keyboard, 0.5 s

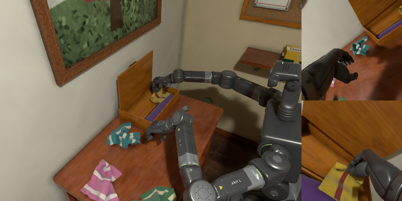R 31 899 1246, -26 96 13, -86 -29 42, 0, tips 14 38 126, 21 51 126, 4 52 127, -13 47 122, -28 49 109. L 34 821 746, -8 100 4, 88 9 -47, 37, tips 15 -21 124, 21 -73 125, 4 -73 125, -13 -73 122, -27 -75 109. Camera 982, 0 62 78, 100 0 0

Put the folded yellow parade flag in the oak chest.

R> a6 f6 w4 i1 j1 L> x1
